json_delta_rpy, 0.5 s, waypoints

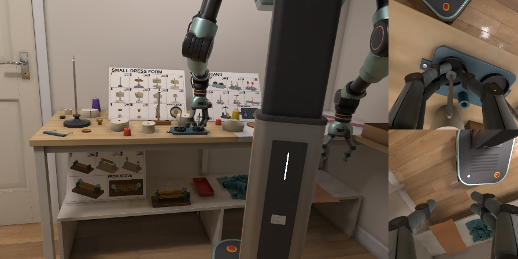R 111 -246 767, 0 0 -100, 0 100 0, 59, tips 0 -39 145, 12 38 146, -12 38 146. L 298 327 794, 0 0 -100, -63 77 0, 7, tips 0 12 145, 12 -11 146, -12 -12 147. Base. Camera -1035 200 1151, 96 10 -27, 12 -99 6

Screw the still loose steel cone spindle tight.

{"right": {"position": {"x": 0.2, "y": 0.3, "z": 0.1}, "rotation": {"roll": -0.1, "pitch": 0.0, "yaw": 0.0}, "thumb": {"thumb_x": 0.0, "thumb_y": -0.3, "thumb_z": 0.0}, "index": {"index_x": 0.0, "index_y": 0.4, "index_z": 0.0}, "middle": {"middle_x": 0.0, "middle_y": 0.3, "middle_z": 0.0}}, "left": {"position": {"x": 3.0, "y": 1.3, "z": 0.3}, "rotation": {"roll": 0.0, "pitch": 0.0, "yaw": -63.1}, "grip": 0.00, "thumb": {"thumb_x": 0.0, "thumb_y": -10.0, "thumb_z": -4.1}, "index": {"index_x": 0.0, "index_y": 6.5, "index_z": -2.7}, "middle": {"middle_x": 0.0, "middle_y": 7.8, "middle_z": -2.8}}, "base": {"forward": 0.1, "left": 0.1, "turn_left": 0.0}}
